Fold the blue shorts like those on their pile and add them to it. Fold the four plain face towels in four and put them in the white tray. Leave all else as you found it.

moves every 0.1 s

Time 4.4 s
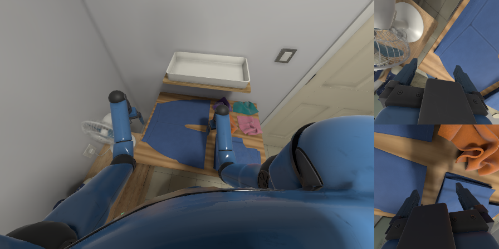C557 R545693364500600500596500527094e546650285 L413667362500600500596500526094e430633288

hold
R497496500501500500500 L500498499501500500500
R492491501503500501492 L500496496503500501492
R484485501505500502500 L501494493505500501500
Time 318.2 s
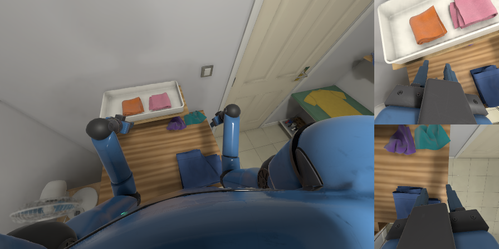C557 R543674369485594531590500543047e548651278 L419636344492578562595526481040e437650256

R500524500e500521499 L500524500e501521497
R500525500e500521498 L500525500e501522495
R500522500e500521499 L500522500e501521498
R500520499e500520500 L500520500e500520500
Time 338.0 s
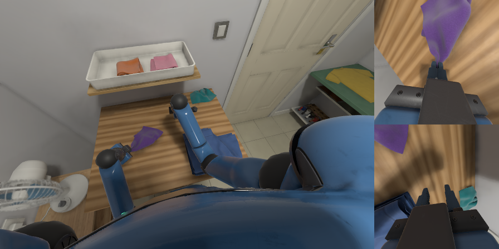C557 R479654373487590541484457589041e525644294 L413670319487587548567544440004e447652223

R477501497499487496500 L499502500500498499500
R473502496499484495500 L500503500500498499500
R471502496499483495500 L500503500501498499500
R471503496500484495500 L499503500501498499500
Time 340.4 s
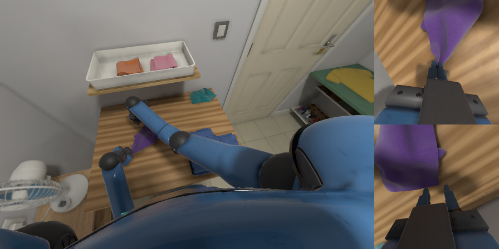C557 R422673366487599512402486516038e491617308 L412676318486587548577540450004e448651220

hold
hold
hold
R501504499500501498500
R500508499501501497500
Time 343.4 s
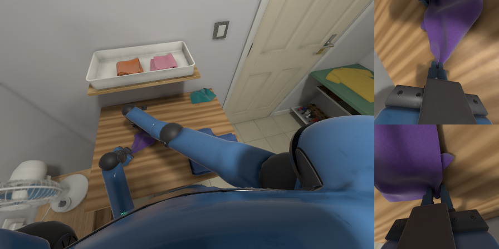C557 R423684365503599513402500522018e483606310 L412676318486587548577540450004e448651220

hold
R503504499500500500496 L500500501
R504504499
R504504499500500500496
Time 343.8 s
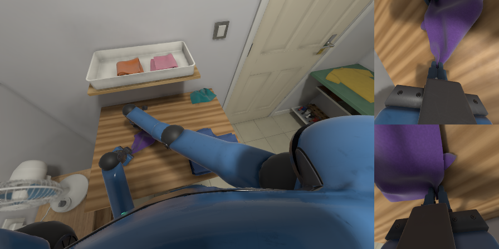C557 R424684364503599513402500522009e484608310 L412676318486587548577540450004e448652220

R504504499
R503504499500500500497
R503504499
R503503500500500499497
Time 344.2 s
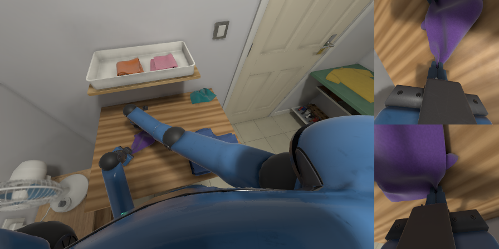C557 R425684364502599513402500522005e485610309 L412676318486587548577540450004e448652220

hold
R502504499500500500500
hold
hold
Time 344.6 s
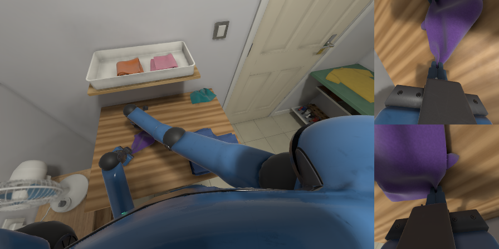C557 R425684364502599514402499522005e486611309 L412676318486587548577540450004e448651220

hold
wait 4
R502498499501501500500 L500497501
R503491499502502502500 L500493501
R503482499504504504500 L501488501500501500500
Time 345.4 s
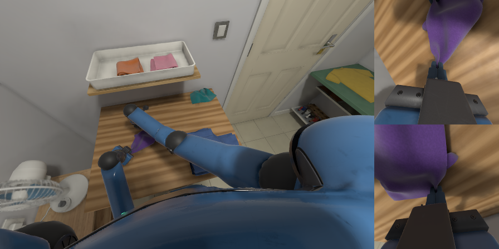C557 R426681364501599516403497524005e488615307 L412674318487587548577540450004e448652221

R505475498506505505500 L501485501500502501500
R507471496507506506500 L501481503500502502500
R509470496507508507500 L502479504500503502500
R512472496507510507500 L502478505501505503500
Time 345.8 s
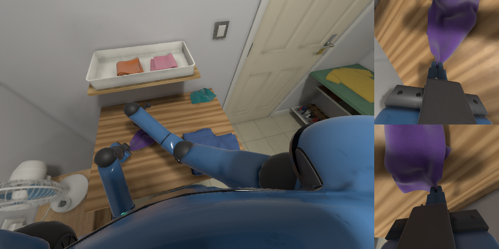C557 R429669362493596526407484533005e495626301 L413666320486586549574542447004e446652225

R515475495506512507500 L502478506501507505500
R517477495505513506500 L502478507502507505500
R520479495505513506500 L502478507502507505500
R522482495505513507500 L502480507502508506500
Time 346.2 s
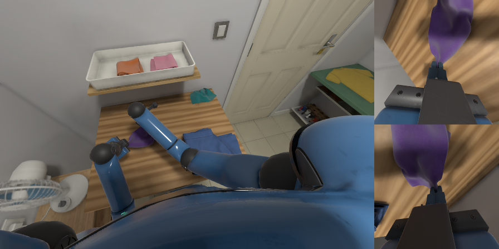C557 R437659360489593536417472548005e502633295 L413656323485584553564549441004e444652230

R522483495505513507500 L502482508502508506500
R522484495505513506500 L503484508501508505500
R521485494505513506500 L503486507501508505500
R520486493504513507500 L503487508501507506500
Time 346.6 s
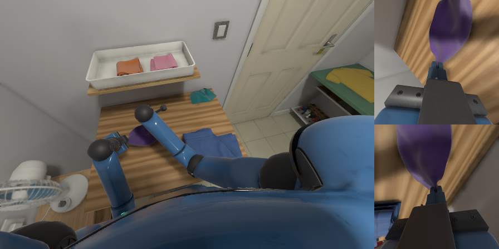C557 R447652358487589545431460560005e509639290 L414649326485582556552555435004e442653234

R518487492504512508500 L503487508500507506500
R518487492503512508500 L504487508500508506500
R518488492502512508500 L504489507500508506500
R518488491502512509500 L504490508500507506500
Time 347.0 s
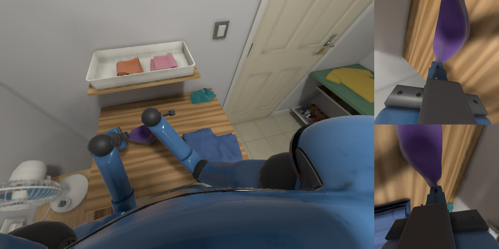C557 R455647354485585551449449569005e515643286 L416644330484580558539559429004e441652240

R517489490503513509500 L504491508500507505500
R517490490503512508500 L504492508500507505500
R516491491502511508500 L505493508500507505500
R513493492502510507500 L504494507500506505500
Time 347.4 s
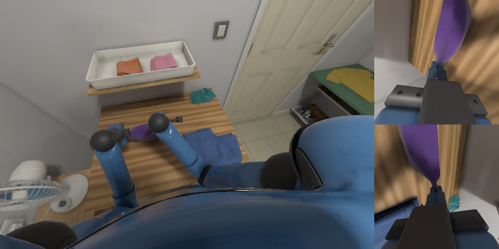C557 R462642350483581557469441575005e520646281 L418641333484579559527561426004e440652244

R510495493502508505500 L503496506500505504500
R508496494501506504500 L503498504500504503500
R505497496500504503500 L502498503500503502500
R503498498
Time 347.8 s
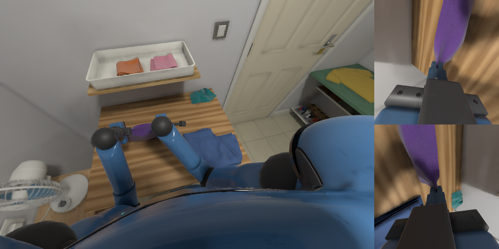C557 R465641348484579559478439576005e523648279 L419640335484579560521562424004e440652246

hold
R500500500
L500500500
hold
